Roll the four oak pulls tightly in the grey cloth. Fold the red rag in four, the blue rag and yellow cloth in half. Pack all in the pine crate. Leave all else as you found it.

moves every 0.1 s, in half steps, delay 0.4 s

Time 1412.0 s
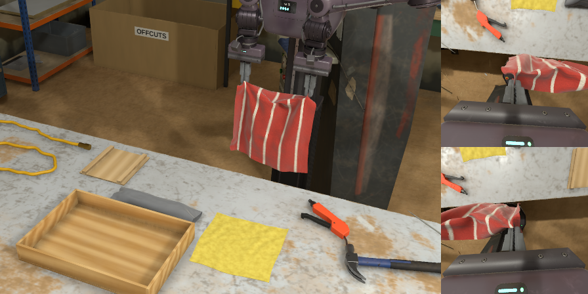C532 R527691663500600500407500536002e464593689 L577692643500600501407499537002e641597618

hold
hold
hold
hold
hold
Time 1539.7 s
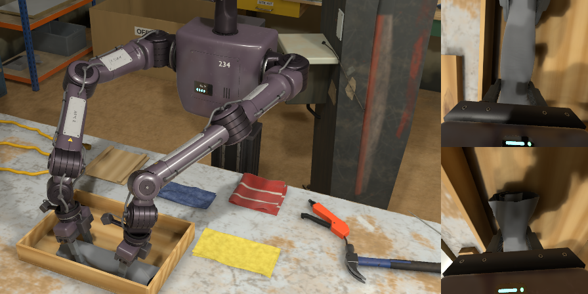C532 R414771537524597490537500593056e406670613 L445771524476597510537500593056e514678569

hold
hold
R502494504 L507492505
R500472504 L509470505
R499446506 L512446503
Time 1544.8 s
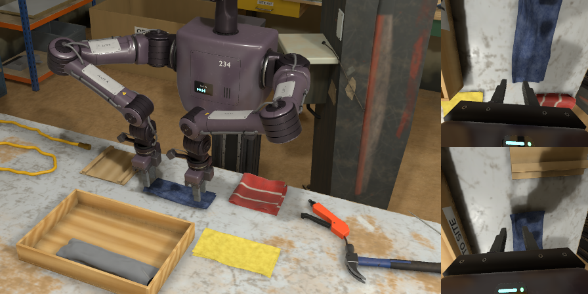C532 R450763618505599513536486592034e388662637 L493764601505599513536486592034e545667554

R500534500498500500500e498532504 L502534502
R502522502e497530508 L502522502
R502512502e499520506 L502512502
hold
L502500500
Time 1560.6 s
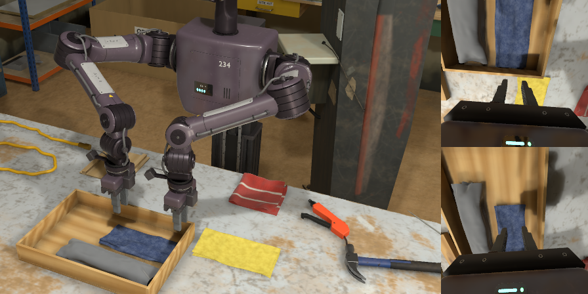C532 R437749564500600500537500593030e399651622 L481749547500600500537500593029e549650555

R580504511498500500500 L582504511498500500500
R578504511498500500500 L582504509
R580504513498500500500 L584504508498500500500
R580504513496500500500 L584504510e577500525
R580504511 L582506511496500500500e576506530
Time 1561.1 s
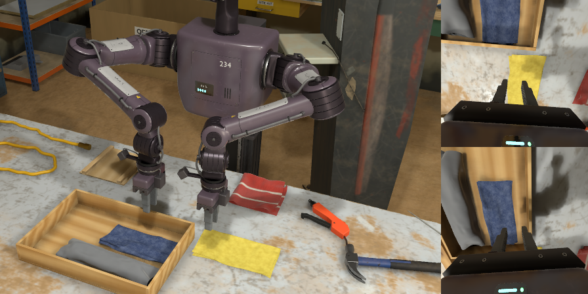C532 R461750567499600497537503593030e409652612 L506751550498600497538503593029e574649556

R574518512498500500500 L576518511e576528530
R565532509 L570532510e563540527
R563538507498500500500 L565538507e558540530
R563540507 L563538507498500500500e561544537
R564540511498500500500 L565538509e557542542
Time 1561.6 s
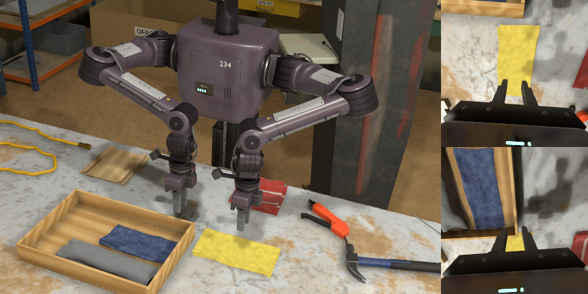C532 R483753570498600495537505593030e423656602 L529753552497600495538506592029e597652564

R560534511 L561534509e553534544
R535520508 L537520508e529526525
R508506503 L510506503e507508507
R496500500
hold
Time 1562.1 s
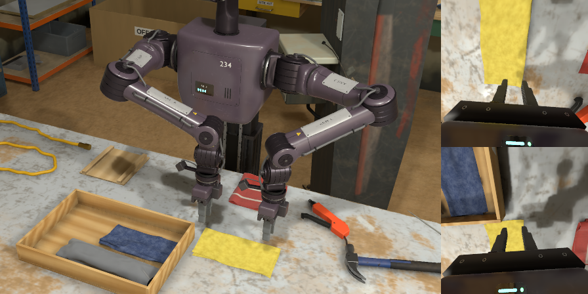C532 R500764572497600494537507593030e439664596 L547764553497600494538507592029e613663575

hold
L502498504
R503512508498500500497 L503512508498500500500
R504538514498502500500 L503538512
R504552516 L503552512498500500500
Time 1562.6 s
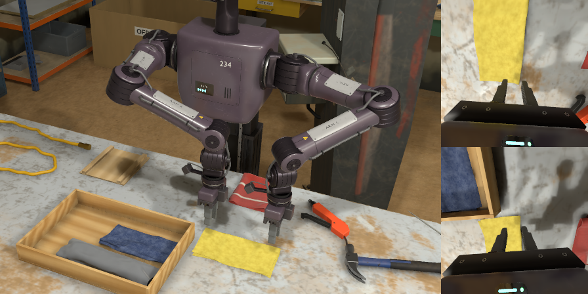C532 R502765572497600494537506593030e440664596 L548765553498600494538506592029e614664576

R501546508 L501544506
R498532504 L500532504
R498520502498500500500 L500522504e498512496
R498512502 L498512504e498516500
Le502508500
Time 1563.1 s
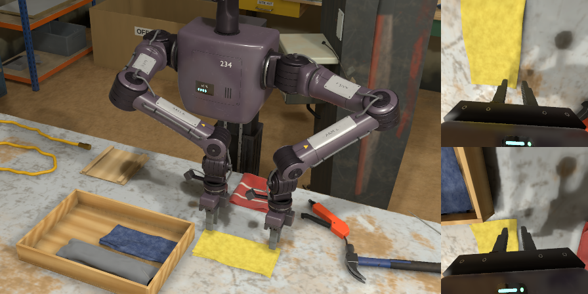C532 R503774574497600494538507592027e442670595 L549774555497600493538508592029e613667575

L498502502
hold
hold
R500502502500500500496 L498502502500500500496
hold
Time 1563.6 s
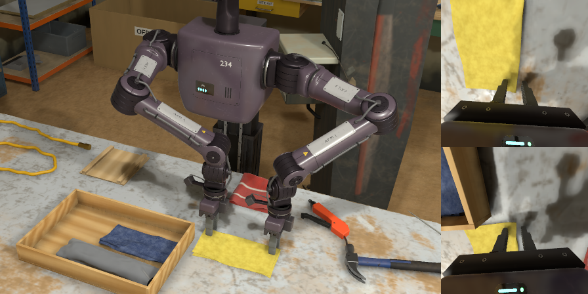C532 R503777574497600493538508592027e443672595 L549777555497600493538508592029e613670575

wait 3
L498502498498500502497
R500500502500500500496
L498502500498500500496
R498500502500500500497
L500502502500500500497
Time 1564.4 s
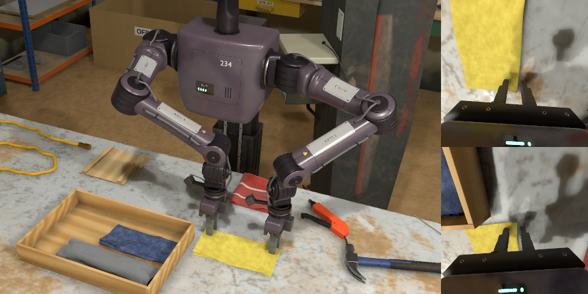C532 R503777574497600493538508592023e443672595 L549777556498600493538507592026e613670574

hold
hold
R500500502500500500496 L498502502500500500496
hold
R500502502500500500497
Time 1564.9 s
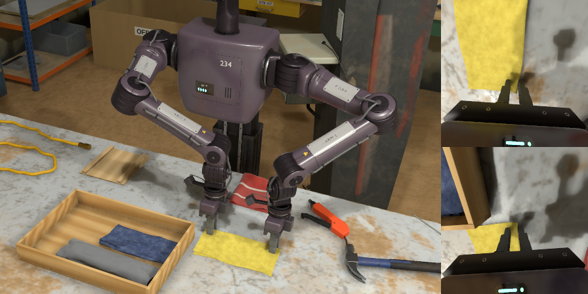C532 R503777574497600493538508592016e443672595 L549777555497600493538508592016e613670575

hold
hold
R498502502500500498497 L500502504500500500497
hold
R498502502500500500500 L500502504502500500497
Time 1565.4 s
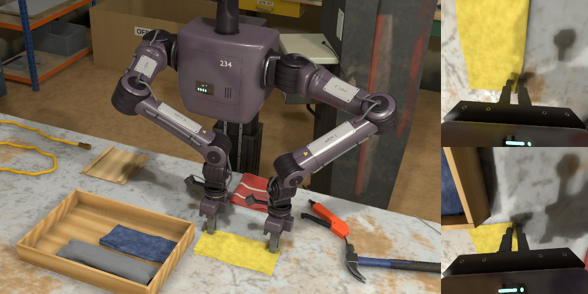C532 R503777574496600493538508592010e443672595 L549777555497600492538508592013e613670575

hold
R498502502500500500497 L500502502
R498502502500500500506
R498502502500500500506 L500502502500500500497
hold
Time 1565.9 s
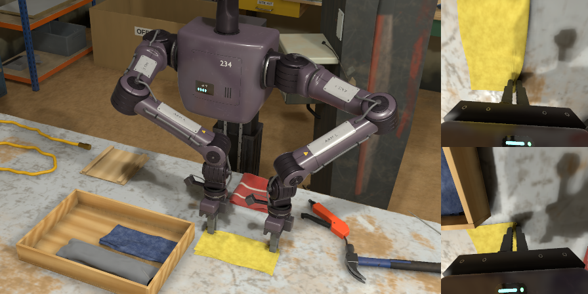C532 R503777574497600493538508592007e443672595 L549777555497600492538508592007e613670575

hold
R498502502500500500506
hold
L500502502500500500506
hold
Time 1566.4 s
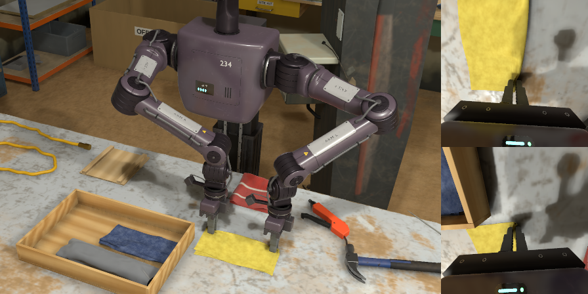C532 R503777574497600493538508592006e443672595 L549777555497600492538508592006e613670575

hold
R496482498 L498484500
R493464495 L497464494
R490450487e492464499 L492450487
R488446483 L488444483500498498500e493484493
R488444481502500500500 L488444481502498498500e490480487
R488446479 L486444482e489480491
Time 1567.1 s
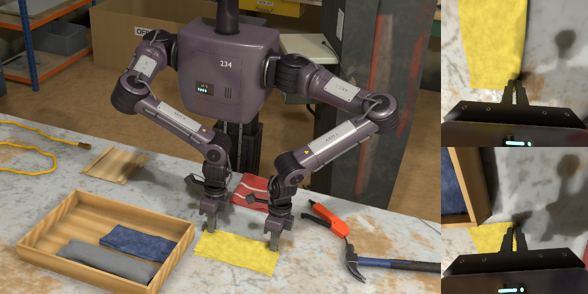C532 R502774573497600493538508592007e442670595 L549774554496600493538508592006e614669576

R488446479 L488446481e493480495
R488446479500498500500e496462504 L488446481
R488444479e503450506 L488444481
R488448481e497454508 L488448481
R491468491 L493468491
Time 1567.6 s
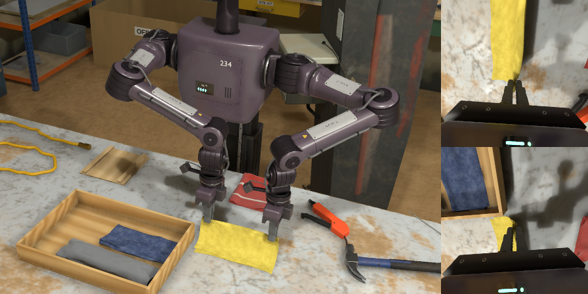C532 R500761568497600494538507592007e439662596 L546760549497600493537507592006e613665575

hold
hold
L500500502
hold
hold
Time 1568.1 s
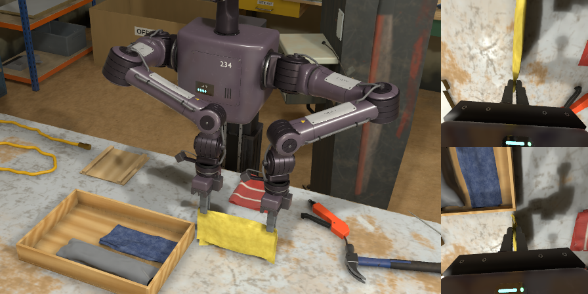C532 R497749563497600494537507593007e438651598 L544749545497600493538507592006e612661574

R496500502 L496500502
R494502503
L496498500
hold
hold
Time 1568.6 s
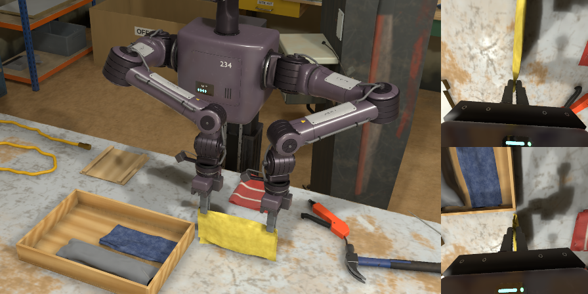C532 R497749563497600494537507593007e438651598 L544749545497600493538507592006e612661573

hold
hold
R485480490 L483480490
R469462475 L467462478
R460454470 L461454472e461462472
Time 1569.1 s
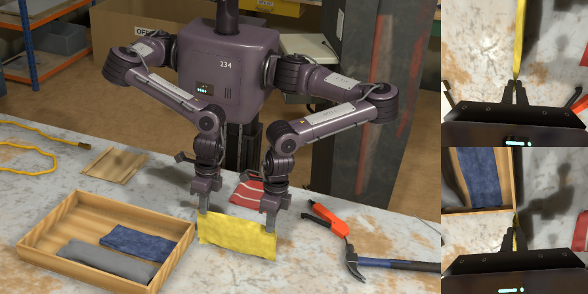C532 R497749563497600494537507593007e438651598 L543749544497600493538507592006e611661573

R461456472 L461456472e459448477
R463456474e495460513 L465454472e456442483
R461458474e496458517 L463458476e456456481
R448470486e478474517 L448472486e447474476
R431490498e458490519 L431490496e436484469
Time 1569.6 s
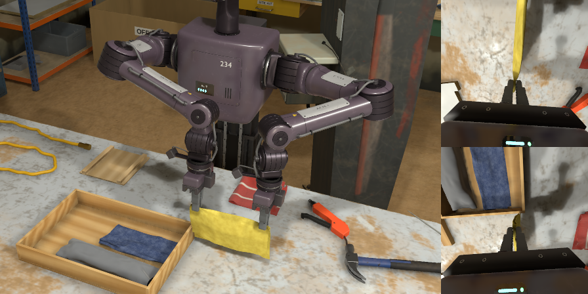C532 R489741557497600494537507593007e433646600 L536741538497600493538507592006e604653568

R422498501498500500500 L422496501498500500500
R420498503 L420498503
R422498505 L422498505
R424498505 L426496505498500502500
R426496503 L426496503
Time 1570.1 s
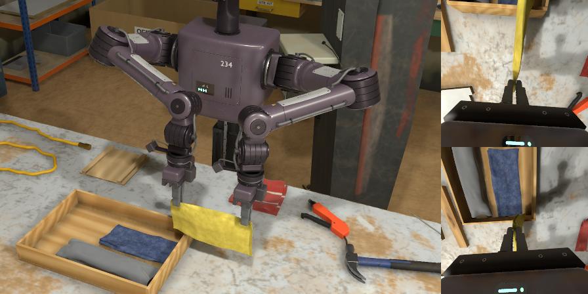C532 R474735552497600493537507593007e425639606 L520735534497600493537507592006e589645562

R424496505498500502500 L424498505498500500500
R421502511 L421502511498500500500
R418508520498500500500 L420506519
R416510524 L418510524498500500500
R418510524498500500500 L418510524
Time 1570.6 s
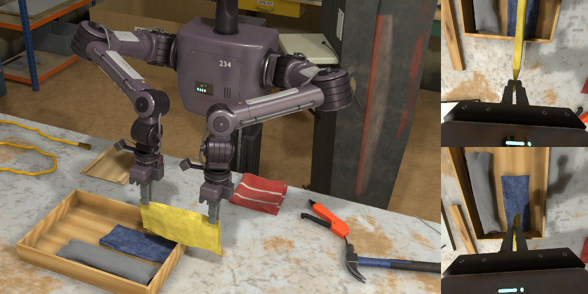C532 R453734553497600492537508593007e412639614 L499734534497600492537508592006e570644556

R418510524498500502500 L420510523498500502500e418506507
R426514521 L426512521496500502500
R457532513 L455530513
R487546506 L487548506
R502534502 L506536497
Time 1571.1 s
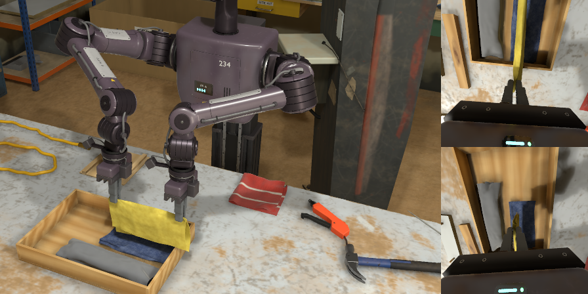C532 R429737558496600491537510592007e399641626 L476737540497600491537509592006e549646556

hold
R504498502 L504498504
L501498506500500500500
hold
hold
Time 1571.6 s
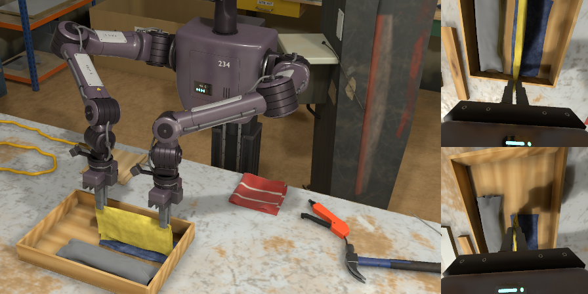C532 R423745559496600491537510592007e397645627 L470745541496599490537511592006e542650557

L504498500
R506498499 L506498499
L508496499
R506498501
R504498502 L504498502
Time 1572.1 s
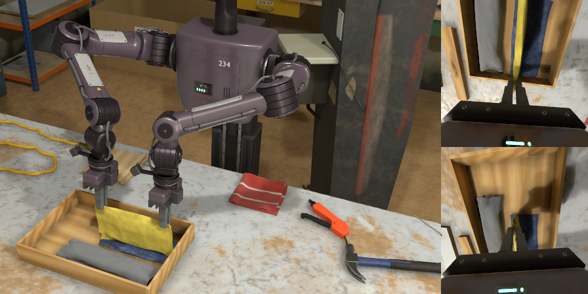C532 R423745560496599491537510592007e397645627 L470745541496599490537511592006e542650556

hold
hold
hold
hold
hold
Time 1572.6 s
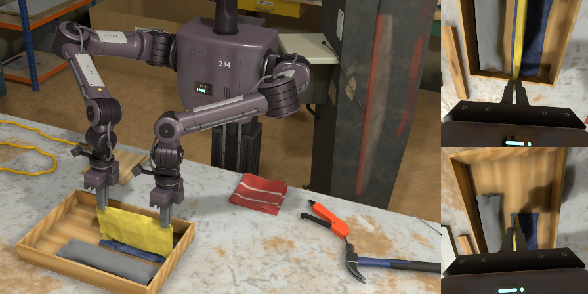C532 R424745559496599491537510592007e397645627 L471745541496599490537511592006e543650556

hold
hold
hold
R491504477498500500500e514500482 L493504477498500500500
R485510457496500500500 L485512457496500502500
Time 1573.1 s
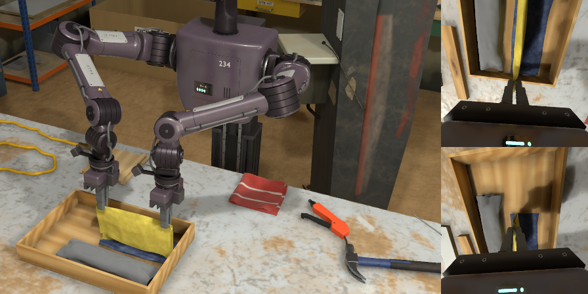C532 R424745559496599491537510592007e397645627 L471745541496599490537511592006e543650556

R493518477496500502500 L493520477
R505524509496500502500 L505524507
R511524525 L511524527496500500500
R514526531496500500500 L513524529
R514528533496500500500 L514528531496500502500
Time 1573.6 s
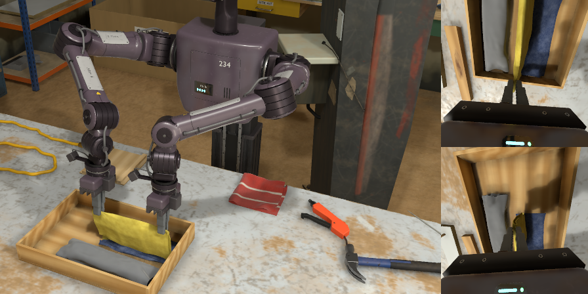C532 R422747554496599489537511592007e399646624 L469747535495599489537512592006e540651557

R514530533496500502500 L516532532496500502500
R516532532496500502500 L516532534496500502500
R516530534e485532510 L516530534496500502500
R514528537498500500500 L516530534
R514530537 L516530534
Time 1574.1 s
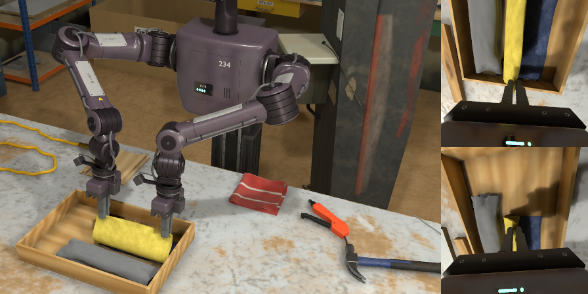C532 R424755560495599486537515592007e396649626 L471755542494599486537515592006e542655556

R516530534 L516530536
R516530532e493530505 L516530534
R514526531502500500500e493536505 L514528531502500500500
R511524529506500499500 L511524527506500497500
R511522525506500497500 L511522525506500497500
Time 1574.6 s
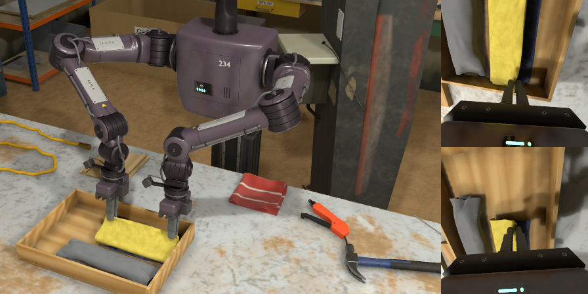C532 R429765571494599484537517592007e392656630 L475764552493598484537517591006e544660554

R511522523506500497500 L511520523506500497500
R508512515 L508512515
hold
hold
hold
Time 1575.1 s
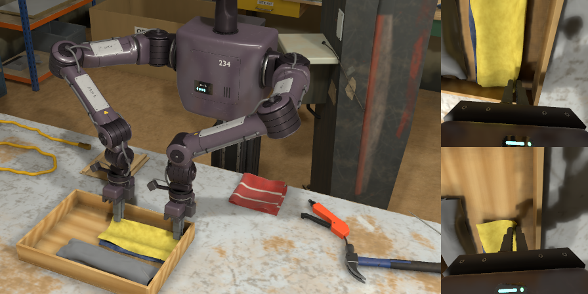C532 R431772578495599488537513592007e391663631 L478771559495599488537513592006e544664554

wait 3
L500500502
hold
L502498502
hold
R502500502502500500490 L502500502502500500490
R502504502506500497500 L502504502506500497500
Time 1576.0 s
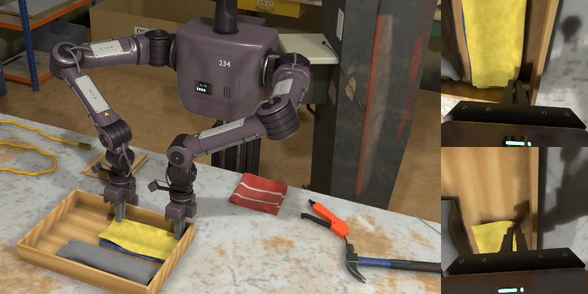C532 R432772578495599489537512592007e391663631 L478772560496599488537512592006e543665554

R502506500510500497513 L502506502510500497514
R502504500 L502504502
hold
R500498504500500500500
L502498502500500500500
R502498502
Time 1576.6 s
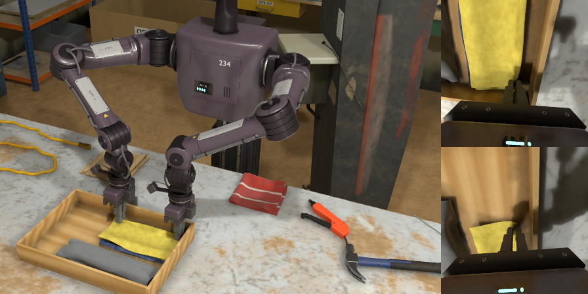C532 R432773578497600493537507593006e392663629 L478773560497600493537507593005e543666555

hold
hold
R502496502 L502498502
R502486502 L502488502
R502476500 L502476502502500500500
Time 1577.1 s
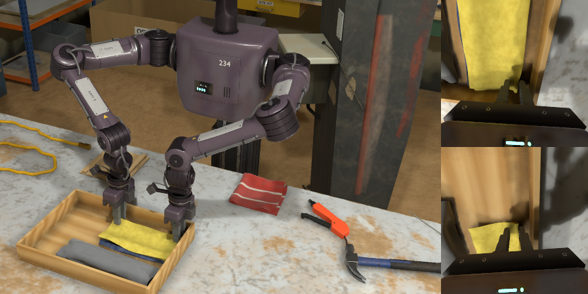C532 R432773578497600494537507593020e392663629 L478773560497600493537507593020e543666555

R502472500502500500500 L502470502
R502472502 L502472500
R502472500502500500500 L502472500
R502468498502500498510 L502468500502500500510
R509448491502500496500 L501450492504500502500
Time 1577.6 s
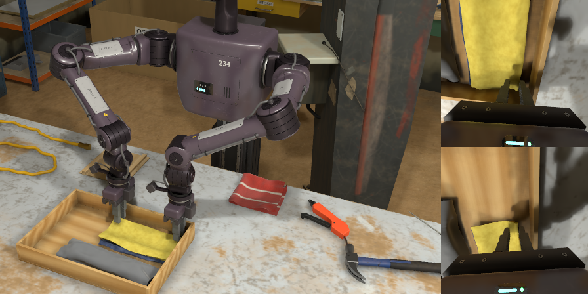C532 R432770578497600494537507593020e392662630 L478770560498600494537506593020e544664554

R520428480499500492500 L502430484505500506500
R523420473499500492500e506464499 L504420483505500507500
R523424475499500492500e510464497 L502424486505502507500
R516452484 L503454490
R506484495500500498500 L502484498502500502500
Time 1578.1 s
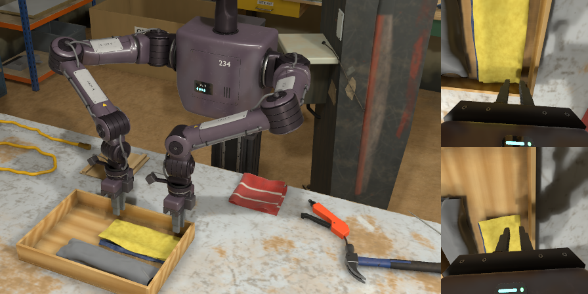C532 R433759576500600495537504593028e391657632 L478759558497600496537505593020e548657554

hold
hold
hold
hold
hold
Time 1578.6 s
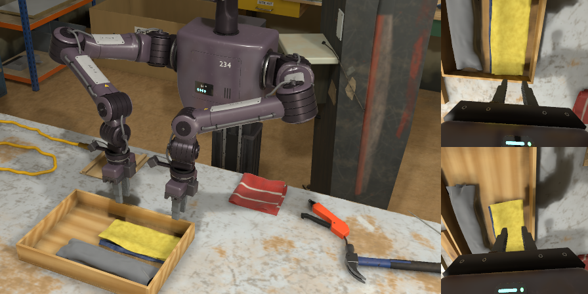C532 R437746572505600494537503593030e392651632 L478746555492600499538504593030e553653554

hold
R543506507494500497510 L533506510496500504510
R586512514489498495500 L565512521495500509500e574500497
R607512516487498495500 L581512525495500511500
R608510514487498495500 L581512525495500513500
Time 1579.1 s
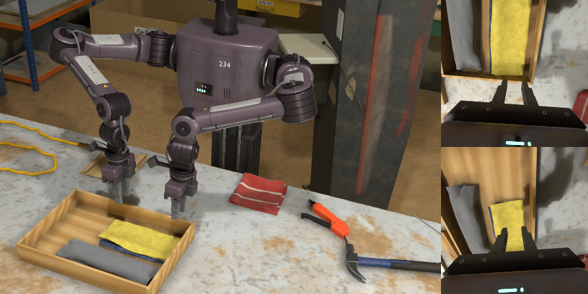C532 R436747572505600495537503593030e392652632 L478747555492600499537503593030e553653554

R602512514487498493500 L577514525495502511500
R598514515487500493500e531514456 L573514526495502511500
R598514515487500493500e539512451 L573514526493500511500
R594510515489498493500 L569512524495500509500
R560506511493498495500 L542506517497500506500
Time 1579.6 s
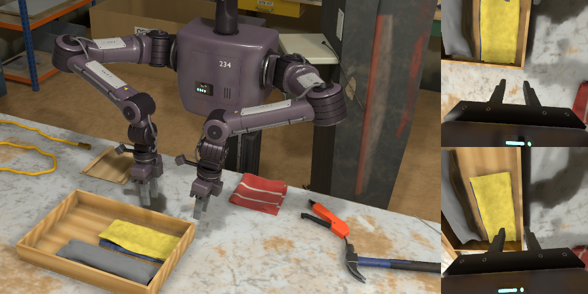C532 R462750575510598484536512592040e397656624 L498750561483598495537512592040e577654556

R519500504 L513502507
L498500502
hold
hold
hold
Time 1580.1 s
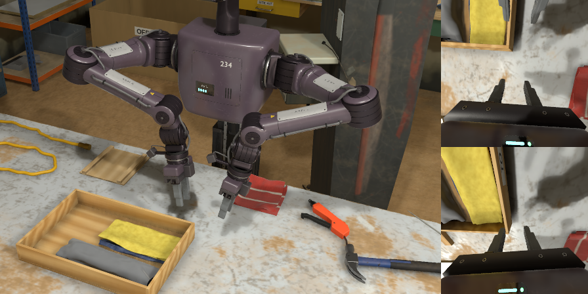C532 R481753578514596476536517592040e405659614 L512753566475596491536518591040e596658562

R500498504
hold
R498500504
hold
hold
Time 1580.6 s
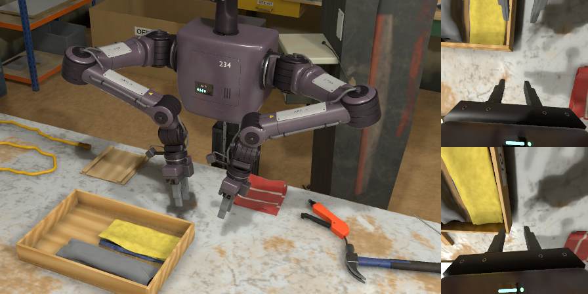C532 R481753578515596476536517592040e404659615 L511753566476597491536518591040e596658562

hold
B498501500
B490503500
B480506500
B469509500
B459512501
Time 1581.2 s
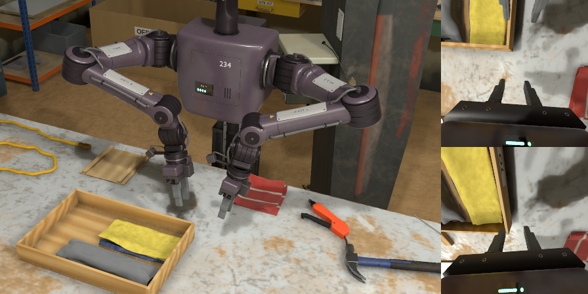C532 R480753578515596476536517592040e404659615 L511753566476597491536518591040e596658562

B451514501
B445516501
B441518501
B439519501
B437519501
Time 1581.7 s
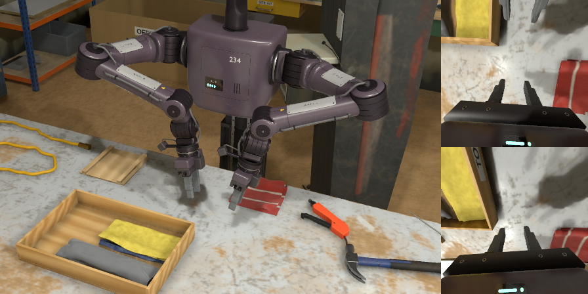C532 R490753591515596476536517592040e412659625 L521753579476597491536518592040e605658573

B438518501
B441517501
B445516501
B451515500
B459512500
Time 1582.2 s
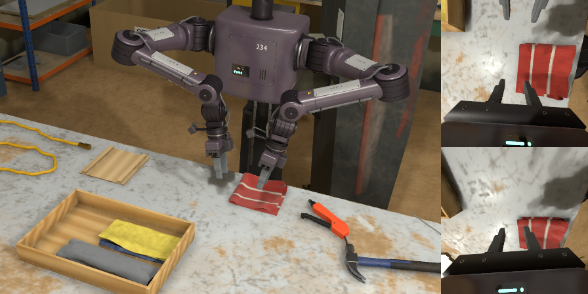C532 R515753621515596476536517592040e438659657 L546753609476597491536518592040e630658606

B468509501
B478507501
B489504500
hold
hold
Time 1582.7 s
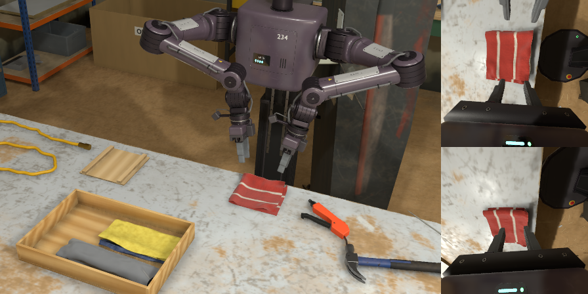C532 R530753641515596476536517592040e452659675 L561753628475596491536518592040e644658624

hold
hold
hold
hold
hold
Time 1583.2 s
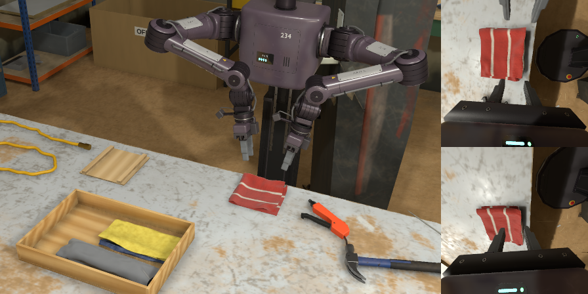C532 R532753643515596477536517592040e456659680 L563753631476597491536517592040e648658629

hold
hold
hold
R499522506498500500494 L497522508498500500494
R499548510496500502500 L495548513496500500500
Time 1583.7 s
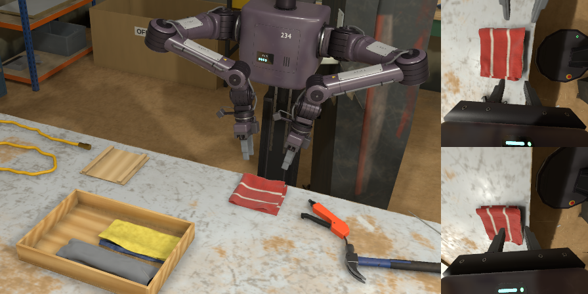C532 R533753644515596476536517592040e456659680 L564753632476597491536518592040e649658629

R499558510494498503500 L493558513496500500500
R497556508 L491556511496498502500
R496554502498500500500 L494554505
R496552496e506526495 L496552498
R497544494 L497544494
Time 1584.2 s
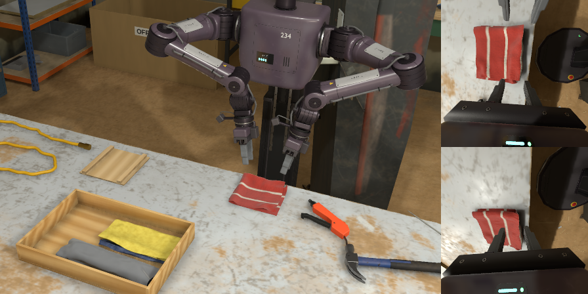C532 R533760645514596475535519592040e457662679 L563760633476596489536519591034e647661628

R497532494 L498532496
R498518498 L498516498
L498504500
hold
hold
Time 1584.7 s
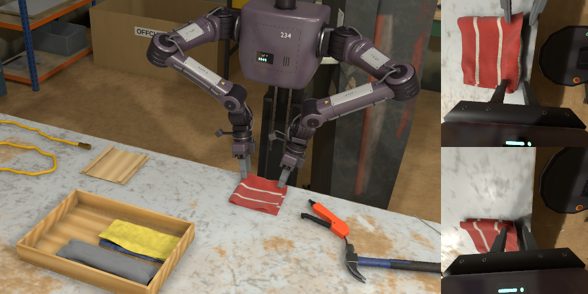C532 R532775644514595474535520592034e458672678 L562775633475596488535521592034e642670625

hold
hold
hold
L498498504
R498498502
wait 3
